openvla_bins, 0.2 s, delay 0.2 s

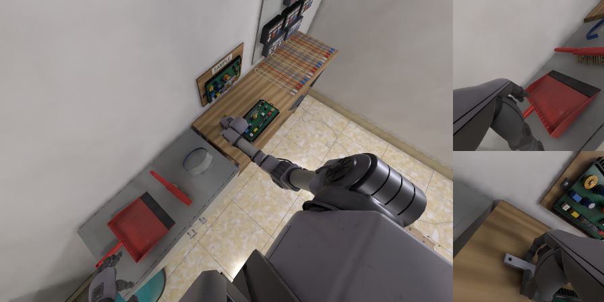R -4 -133 961, 0 36 93, -51 -80 31, 4, tips 16 32 108, 22 58 109, 5 44 70, -11 40 61, -27 38 56. L -386 448 567, -9 37 92, 63 74 -24, 96, tips 15 12 123, 26 -105 124, 5 -106 125, -16 -106 122, -40 -102 103. Base. Camera 1666, 0 -36 -93

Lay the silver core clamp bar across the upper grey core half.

149 107 104 127 127 125 0 128 128 128 128 128 128 128 128 127 128 129 127 128 129 127 128 128 128 128 128 128 255 128 128 128 128 128 128 128 128 128 128 128 128 128 128 128 128 128 128
